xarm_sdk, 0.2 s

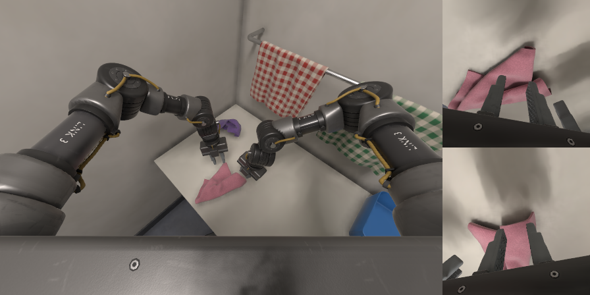R 440 -108 83, 15 13 -98, -70 -68 -20, 30. L 494 11 95, -19 -21 -96, 10 -98 20, 31. Base. Head 0 56. Camera 121 0 758, 56 0 -83, 0 -100 0
right.set_servo_cartesian([439.8, -107.7, 83.2, -168.5, -0.4, -45.8])
right.set_gripper_position(235)
left.set_servo_cartesian([494.2, 10.5, 95.0, 168.4, 11.8, 3.4])
left.set_gripper_position(240)
base.move(0.0, 0.0, 0.0)
head.move(0.0, 56.0)

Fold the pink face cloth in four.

right.set_servo_cartesian([437.9, -108.9, 81.0, -167.8, -0.4, -45.8])
left.set_servo_cartesian([500.4, 5.3, 92.9, 167.4, 10.3, -4.8])
